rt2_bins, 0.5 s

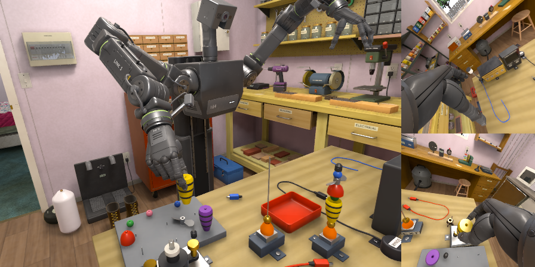R 500 -512 185, 23 25 -94, 75 -66 0, 15, tips 13 19 104, 12 58 105, 5 37 54, -8 34 49, -18 34 44. L 553 133 425, 0 0 -100, -100 0 0, 81, tips 13 10 103, 18 -89 104, 3 -90 105, -11 -90 102, -24 -88 86. Base. Camera 852 -763 419, -72 62 -31, 66 75 -5

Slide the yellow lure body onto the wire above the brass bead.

0 169 180 186 129 127 150 254 128 128 128 128 128 128 128 129 127 128 128 128 128 129 127 128 128 128 128 128 128 0 128 128 128 128 128 128 128 128 128 128 128 128 128 128 128 128 128 128
